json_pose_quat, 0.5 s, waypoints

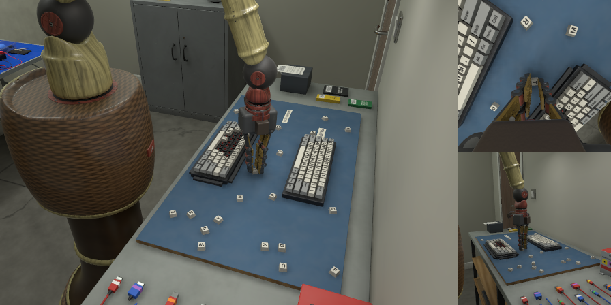R 514 -43 38, -1 0 -100, -93 -38 1, 14. Base. Camera 531 -876 657, -9 82 -57, 99 11 0
{"arm": {"position": [0.514, -0.043, 0.038], "rotation": [0.002, 0.830, -0.558, -0.002], "gripper": 0.014}, "base": [0.000, 0.000, 0.000]}

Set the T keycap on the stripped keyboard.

{"arm": {"position": [0.507, -0.030, 0.067], "rotation": [0.000, 0.951, -0.311, 0.002], "gripper": 0.009}}
